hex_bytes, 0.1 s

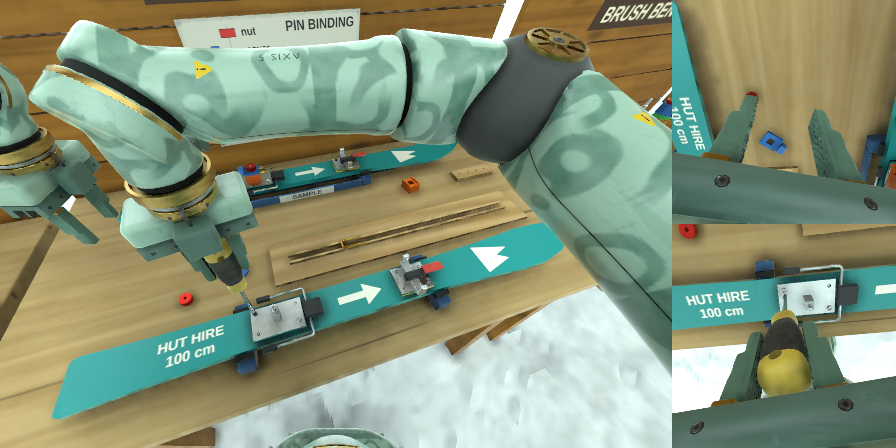R -145 287 181, 0 100 0, 91 0 42, 33. L -391 313 275, -1 100 0, -2 0 100, 46. Base. Head 0 49. Camera 508, 0 75 66, 100 0 0

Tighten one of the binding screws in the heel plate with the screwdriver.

7FE7F47FE802800518FFF800800800800800800941800800800800800
